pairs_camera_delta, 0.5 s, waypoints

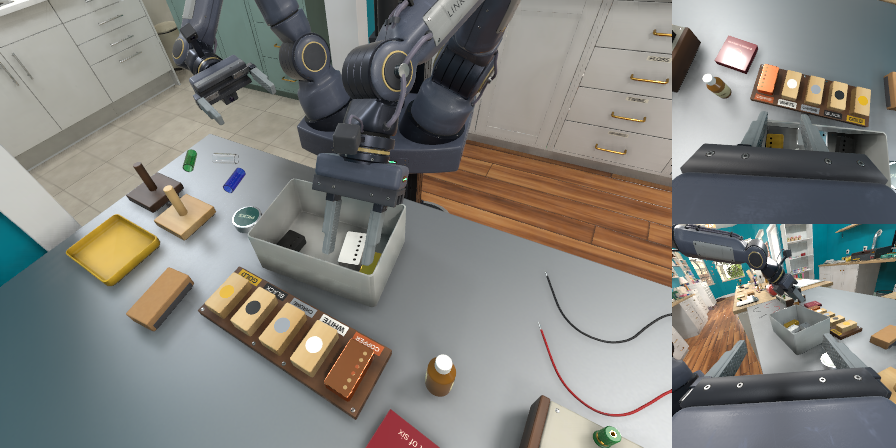R -178 -237 685, 63 62 -46, -77 58 -26, 110. L 17 34 475, -15 96 24, -91 -23 35, 46. Camera 502, -12 -67 -74

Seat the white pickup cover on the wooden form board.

R: position x=+0 y=+1 z=+0 rotation rx=+0.0 ry=+0.0 rz=+0.1 | L: position x=+5 y=-70 z=+77 rotation rx=+22.7 ry=-0.6 rz=-13.8
